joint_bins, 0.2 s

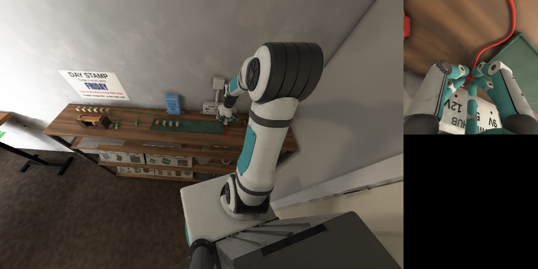R joints 16 17 119 -1 36 -68, 522 -137 27, 13 -5 -99, 61 79 4, 18, tips 0 -19 144, 16 -5 143, 8 12 142, -8 17 143, -16 -9 143. Torso joints 627. Base. Camera 11 166 683, 55 -16 -82, -28 -96 0

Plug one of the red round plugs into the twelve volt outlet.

129 131 116 129 154 124 102 128 120 128 136 125 129 134 136 129 122 135 129 119 126 129 128 128 128 128
